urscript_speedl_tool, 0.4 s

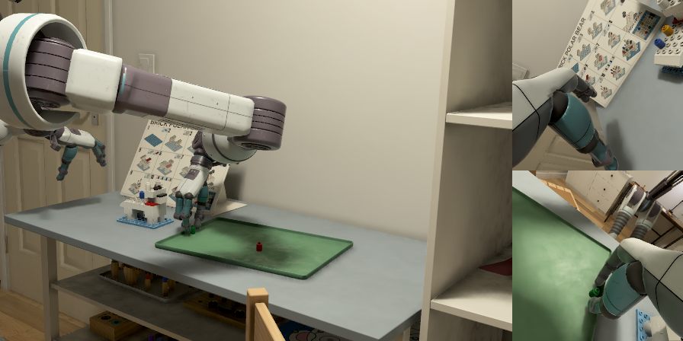R -170 538 1827, 0 100 0, -51 0 -86, 14, tips 21 34 153, 23 82 155, 9 55 93. L -540 426 2050, -11 88 47, -75 24 -62, 119, tips 22 14 152, 30 -130 154, 6 -130 154. Camera 567, 1 20 98, 100 -3 0

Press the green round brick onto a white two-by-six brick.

speedl(in_tool([0.000, 0.000, 0.000, 0.00, 0.00, 0.00]), a=5) # right
rq_move(237) # right
set_thumb([0.000, 0.009, 0.000]) # right
set_index([0.000, -0.010, 0.000]) # right
set_middle([0.000, 0.000, 0.000]) # right
speedl(in_tool([0.000, 0.000, 0.000, 0.00, 0.00, 0.00]), a=5) # left
rq_move(0) # left
set_thumb([0.000, 0.000, 0.000]) # left
set_index([0.000, 0.000, 0.000]) # left
set_middle([0.000, 0.000, 0.000]) # left
